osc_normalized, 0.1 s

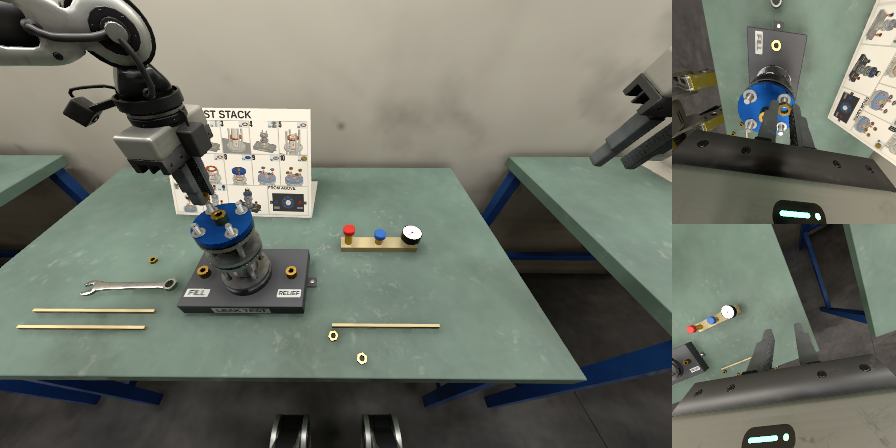R 401 -390 1125, 25 -5 -97, -20 -98 0, 29. L 419 224 1049, 1 0 -100, 99 -12 1, 16. Base. Head 0 46. Camera 121 0 1281, 70 0 -72, 0 -100 0

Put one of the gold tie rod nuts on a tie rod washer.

[0.000, 0.000, 0.000, 0.000, 0.000, 0.000, 0.48, 0.004, -0.003, -0.011, -0.007, 0.007, 0.000, 0.77, 0.000, 0.000, 0.000, 0.000, 0.000]
